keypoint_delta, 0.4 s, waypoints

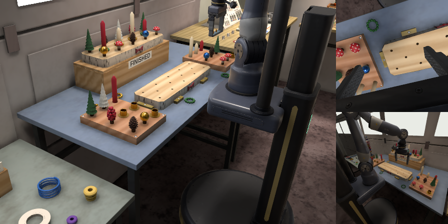R 249 432 1574, 1 100 0, -50 0 -86, 110. Base. Camera 680, 2 49 87, 100 -4 0

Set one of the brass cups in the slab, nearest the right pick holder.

R516517526479501465520500534 B500500500
